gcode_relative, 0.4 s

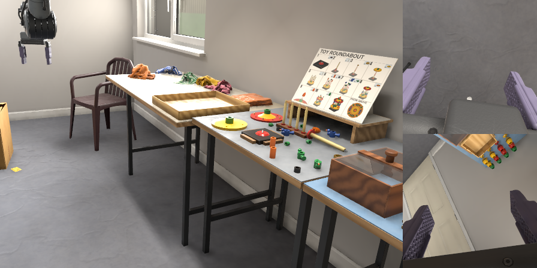R 103 -674 1426, -71 -17 -68, -6 -95 31, 94. L 435 431 1073, 0 0 -100, 0 -100 0, 94. Base. Camera -1173 -177 1300, 94 -7 -32, -6 -100 4

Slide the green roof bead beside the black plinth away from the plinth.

T1 G91 G1 X3.3 Y10.6 Z-24.9 A2.6 B-15.7 C-3.9 S94.0
